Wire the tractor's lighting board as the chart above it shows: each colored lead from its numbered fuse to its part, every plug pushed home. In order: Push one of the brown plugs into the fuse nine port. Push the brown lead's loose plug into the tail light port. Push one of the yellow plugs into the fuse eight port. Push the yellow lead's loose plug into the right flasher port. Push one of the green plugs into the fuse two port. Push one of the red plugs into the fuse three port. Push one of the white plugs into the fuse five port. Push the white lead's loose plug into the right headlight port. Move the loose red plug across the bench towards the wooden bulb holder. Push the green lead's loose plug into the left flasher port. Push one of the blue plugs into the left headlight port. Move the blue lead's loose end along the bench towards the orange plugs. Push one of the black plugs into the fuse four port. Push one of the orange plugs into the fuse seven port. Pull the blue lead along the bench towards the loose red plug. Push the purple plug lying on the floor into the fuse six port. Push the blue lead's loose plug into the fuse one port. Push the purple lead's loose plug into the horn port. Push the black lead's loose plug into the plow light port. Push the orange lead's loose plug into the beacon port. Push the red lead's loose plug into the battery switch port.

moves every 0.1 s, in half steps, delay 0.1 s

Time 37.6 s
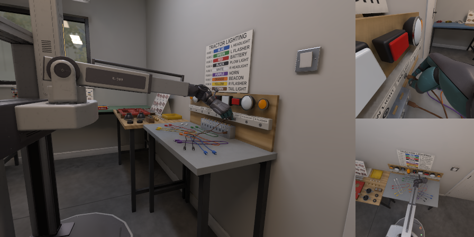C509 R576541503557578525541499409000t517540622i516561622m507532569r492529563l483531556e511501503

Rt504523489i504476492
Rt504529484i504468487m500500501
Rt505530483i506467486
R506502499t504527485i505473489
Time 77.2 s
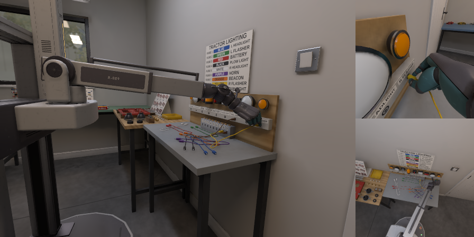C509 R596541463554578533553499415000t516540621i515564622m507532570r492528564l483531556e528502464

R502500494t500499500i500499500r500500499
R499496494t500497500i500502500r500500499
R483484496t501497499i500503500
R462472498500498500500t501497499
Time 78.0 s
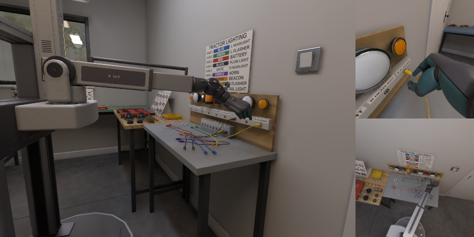C509 R581532466551578536560498420003t517532622i516567623m507533576r492529569l483531561e515495463

R424488578496478499500i500501500m500501506l500501504
R429494585496478499500m500501506r499502506l500501503
R434500588496478502500m500501505l500501502
R439506591496480502500m500501503l500501504
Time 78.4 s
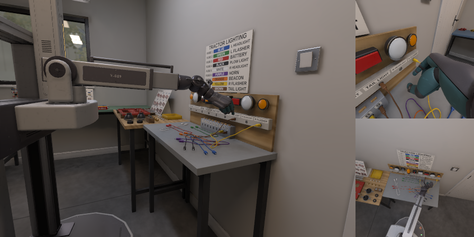C509 R563530485545579541572495431010t515527622i515568623m507535584r491531577l482531567e495492474

R444512595496480502500m500501502
R447516597497478501500m499501502
R451518598497478501500
R455520600497480501500m500501501
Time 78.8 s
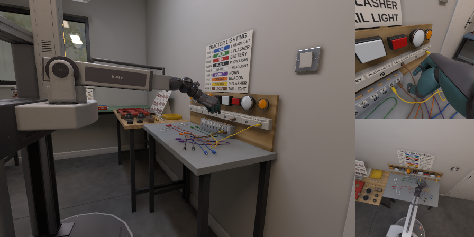C509 R550533506538581545582493443010t515527622i515568623m506536586r491532578l482532570e485495486

R459522601497480501500
R462526600497480501500
R465530600496480502500
R468532602496478502500
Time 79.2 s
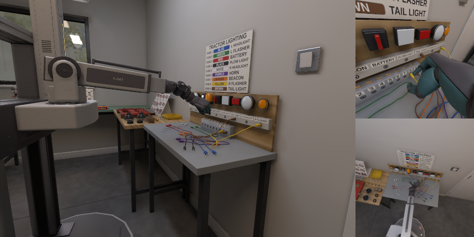C509 R541538528532582547589492455011t515527622i515568623m506536587r491532578l482532570e479499500

R472534600497478501500
R474538601497480501500
R478540599497480501500
R482544600497480501500
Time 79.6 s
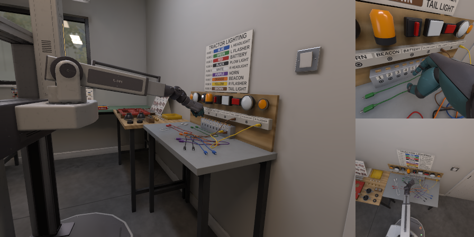C509 R535546549525584549594490469011t515527622i515568623m506536587r491532578l482532570e476505515

R484548596497478501500
R488548591496478502500
R492546575496480502500
R497542557497484501500
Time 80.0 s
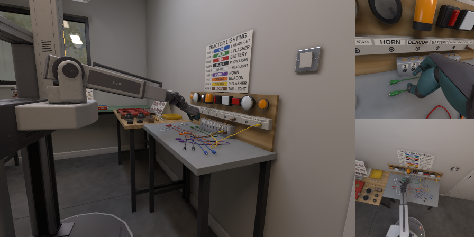C509 R531556568517586549598490483011t515527622i515568623m506536587r491532578l482532570e478513528

R500534534500490500500
R502526518500494500500
R501512506
R502504501
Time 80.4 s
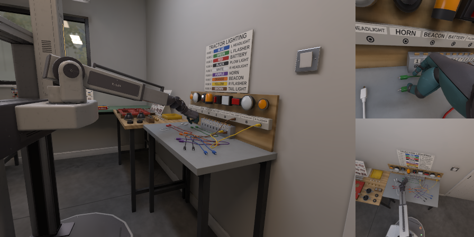C509 R531562574515586549599490489011t515527622i515568623m506536587r491532578l482532570e479518532

hold
hold
R515504513502502501500
R527512528502504501500
R528522529500504500500
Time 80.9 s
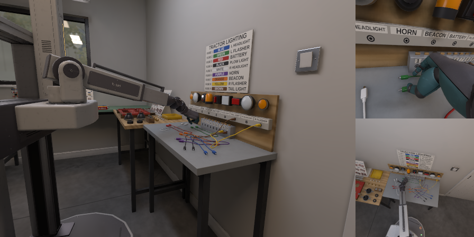C509 R532562575515586549599490488011t515527622i515568623m506536587r491532578l482532570e480518533

R523528523501504498500t500502500
R514530515t500505500i500497500
R507528507
R503518502t500504500i500497500
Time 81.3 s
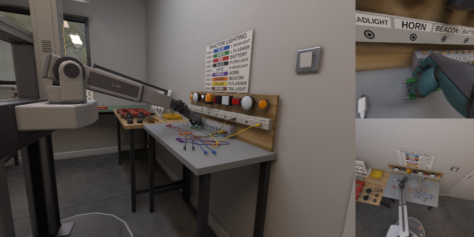C509 R537568581516585549598490485008t515529622i515568623m506536587r491532578l482532570e484524539

Rt499504500i500496499
R503508499i500495499
Rt498503501i500498500
Rt498503500i500501500
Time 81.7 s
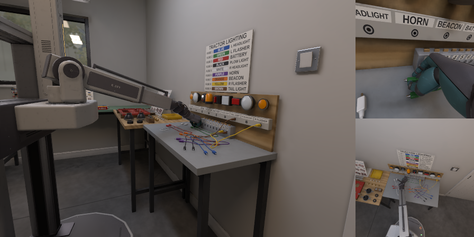C509 R537570581516585550598490486001t517534622i516563622m506536587r491532578l482532570e484525540

R503506499t498505498i500499500m500500499
Rt500518492i503484496m500498496r500499496l501500498
Rt502528484i505471488m500498496l501499496
R502502497t503528484i506468486m500498496r500499496l502499496
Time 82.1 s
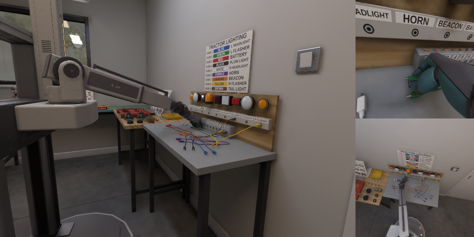C509 R537570581516585550598490485000t517539620i516562622m507536586r491531578l482532569e484526540

Rt503531483i506467484m500498496r500499496l502499496
Rt501523489i504474490m500498496r500499496l502500496
Rt500517493i503481494m500499496r500499496l501499496
Rt501520491i504478492m500499497
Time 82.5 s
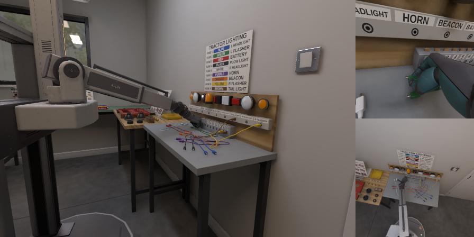C509 R537570581516585550598490485000t518540620i516561622m506533580r491530573l484531563e484526540

Rt500510496i502489497m500500499r500500499l500500499
Rt500499500i500499500m500500502r500501502l500501502
Ri499500500
Rt500499500
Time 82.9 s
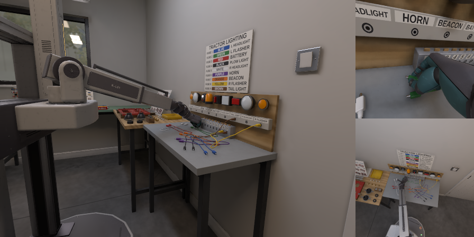C509 R537570581516585549598490485000t518540620i516563622m506533579r491530572l484530561e484526540

Rt500499500i500499500l500500501
Rt500498500i500500499
Rt499495500i499502499
Ri500503499
Rt499495500i500502499
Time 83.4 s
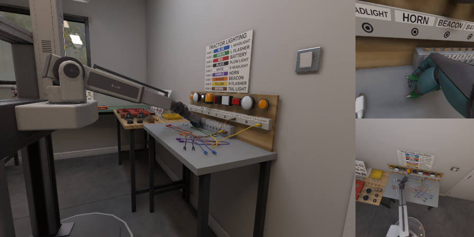C509 R537570581516585549598490485000t518538620i516565623m507533580r491530574l484531563e484526540

Ri500500499
Rt499496501i500499500
Ri500498500
R501498498i500497500
Ri500497500
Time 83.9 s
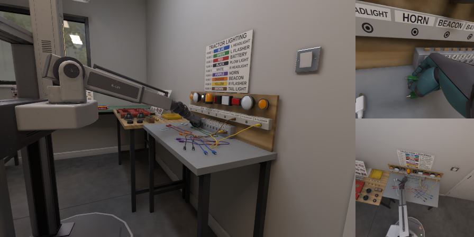C509 R537570581516585549598490485000t518535620i516564622m507533580r491530574l484531563e484526540

R501498498t499498501i500497500
hold
R501488498t499499501
R501472498t499500501
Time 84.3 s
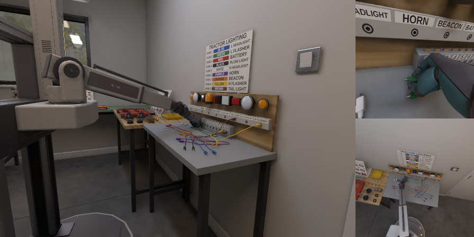C509 R537570581516585549598490485000t518533621i516561622m507533580r491530574l484531563e484525540

R494462488i500501500m500501501l500500502
R481462472t499496501i499504501m500501503r500500502l500500504
R475474466t499495500i499505501m500501503r500501503
R481486472t498495501i499505501m500501503l499500503
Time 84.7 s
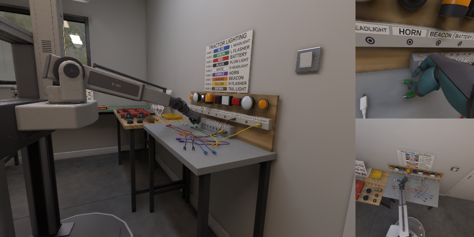C509 R533562576516585549598489485004t516530622i515565623m507534583r491531576l483531566e481518535

R490494483t499497500m500501503r500500502l499500503
Ri500502500m500502503r500500501
Rl500502503
R501500498
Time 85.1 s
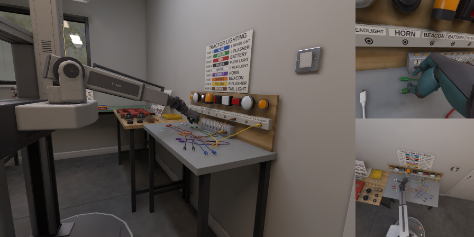C509 R532561574516585550598490485009t515527622i515568623m507535586r491531578l482531568e479518533

Rl500501501
R507504507499496502500l500501501
R518510523497488501500i500499500
R525518527498484499500t500503500i501495499
R523526523500482500500t500504500i501494499l500500501
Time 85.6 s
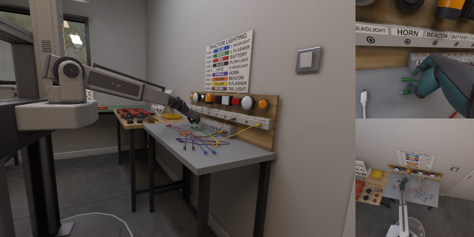C509 R534563578513586549599490491010t515527622i515567623m507536587r491531578l482532570e483519535

R516532516500486500500i500497499
R509532508t499504500i499501500
R503524502t499504500i499503500
R502512501t500504500i500503501
